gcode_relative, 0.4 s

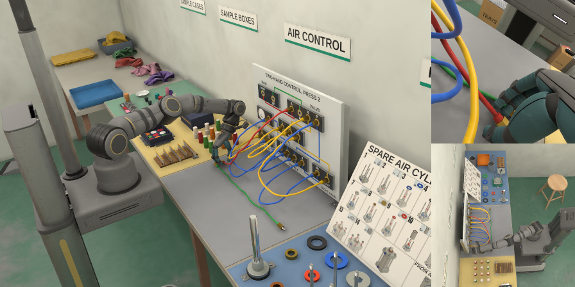R 488 85 22, 0 -30 -95, -100 2 0, 22, tips 13 22 104, 18 57 105, 4 56 105. Base. Camera -85 -1229 881, 34 81 -48, 89 -44 -12

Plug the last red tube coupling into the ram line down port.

G91 G1 X0.1 Y1.0 Z-1.8 A0.0 B0.0 C0.0 S21.8
M100 (middle) 0.1 0.3 1.0
